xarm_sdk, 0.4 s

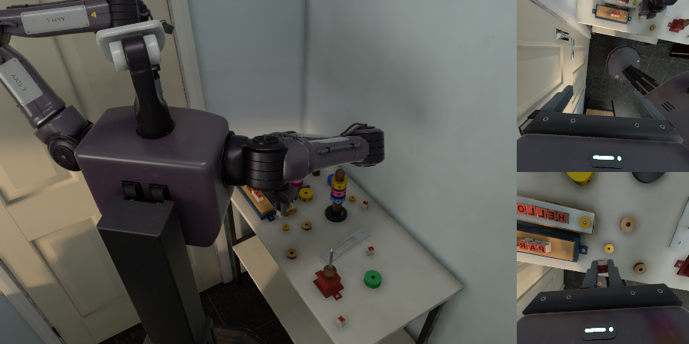R 371 -203 96, 0 0 -100, -54 -84 0, 17. L 323 139 584, 0 0 -100, -70 -71 0, 110. Base. Camera -614 -384 1227, 70 18 -69, 20 -98 -5
right.set_servo_cartesian([370.8, -203.0, 95.8, 179.9, -0.1, -32.4])
right.set_gripper_position(131)
left.set_servo_cartesian([322.8, 139.1, 584.3, 180.0, 0.2, -44.8])
left.set_gripper_position(850)
base.move(0.0, 0.0, 0.0)

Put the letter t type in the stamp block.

right.set_servo_cartesian([434.1, -140.6, 89.4, 180.2, 0.0, 1.6])
right.set_gripper_position(0)
left.set_servo_cartesian([323.0, 139.6, 584.4, 179.9, 0.1, -44.7])
base.move(0.1, 0.0, 0.0)
